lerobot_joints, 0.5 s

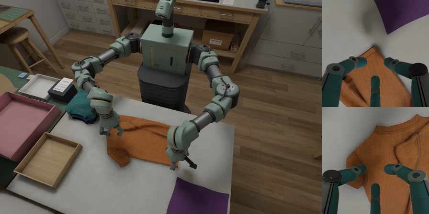R joints 94 24 -82 81 131 -122 -41, 577 -121 104, 6 0 -100, -76 65 -4, 39, tips 0 -28 147, 24 13 146, -24 14 146. L joints 103 27 -104 66 -110 106 4, 618 212 85, 0 0 -100, 100 0 0, 37, tips 0 27 147, 23 -13 147, -23 -13 147. Torso joints 257. Base. Camera 886 226 863, -56 -17 -81, -29 96 0
{"right_j1.pos": 94.5, "right_j2.pos": 23.6, "right_j3.pos": -82.2, "right_j4.pos": 80.6, "right_j5.pos": 131.4, "right_j6.pos": -121.6, "right_j7.pos": -40.9, "right_grip.pos": 28, "right_thumb_x.pos": 0.0, "right_thumb_y.pos": -27.8, "right_thumb_z.pos": 146.9, "right_index_x.pos": 23.8, "right_index_y.pos": 13.4, "right_index_z.pos": 146.3, "right_middle_x.pos": -23.8, "right_middle_y.pos": 14.0, "right_middle_z.pos": 146.2, "left_j1.pos": 102.8, "left_j2.pos": 27.0, "left_j3.pos": -103.8, "left_j4.pos": 65.7, "left_j5.pos": -110.0, "left_j6.pos": 105.6, "left_j7.pos": 3.6, "left_grip.pos": 26, "left_thumb_x.pos": 0.0, "left_thumb_y.pos": 26.7, "left_thumb_z.pos": 147.0, "left_index_x.pos": 23.2, "left_index_y.pos": -13.0, "left_index_z.pos": 147.2, "left_middle_x.pos": -22.6, "left_middle_y.pos": -13.2, "left_middle_z.pos": 146.9, "t1.pos": 256.5, "forward.pos": 0.0, "left.pos": 0.0, "turn_left.pos": 0.0}

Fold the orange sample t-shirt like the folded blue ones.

{"right_j1.pos": 90.1, "right_j2.pos": 15.3, "right_j3.pos": -74.2, "right_j4.pos": 65.6, "right_j5.pos": 120.5, "right_j6.pos": -124.0, "right_j7.pos": -69.6, "right_grip.pos": 28, "right_thumb_x.pos": 0.0, "right_thumb_y.pos": -27.3, "right_thumb_z.pos": 146.5, "right_index_x.pos": 23.9, "right_index_y.pos": 13.3, "right_index_z.pos": 146.2, "right_middle_x.pos": -23.9, "right_middle_y.pos": 14.2, "right_middle_z.pos": 146.1, "left_j1.pos": 102.8, "left_j2.pos": 27.0, "left_j3.pos": -103.8, "left_j4.pos": 65.7, "left_j5.pos": -110.0, "left_j6.pos": 105.6, "left_j7.pos": 3.6, "left_grip.pos": 26, "left_thumb_x.pos": 0.0, "left_thumb_y.pos": 26.8, "left_thumb_z.pos": 147.0, "left_index_x.pos": 22.5, "left_index_y.pos": -13.1, "left_index_z.pos": 147.1, "left_middle_x.pos": -22.7, "left_middle_y.pos": -13.3, "left_middle_z.pos": 146.9, "t1.pos": 256.5, "forward.pos": 0.0, "left.pos": 0.1, "turn_left.pos": 0.0}
